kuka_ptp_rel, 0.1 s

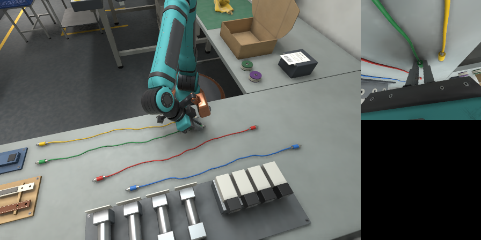R joints 7 1 113 37 83 -121, 604 65 17, -14 62 -77, -98 -22 0, 13. Camera 1035 35 625, -60 -6 -80, -7 100 -3

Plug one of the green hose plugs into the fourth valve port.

GRIP(0.4)
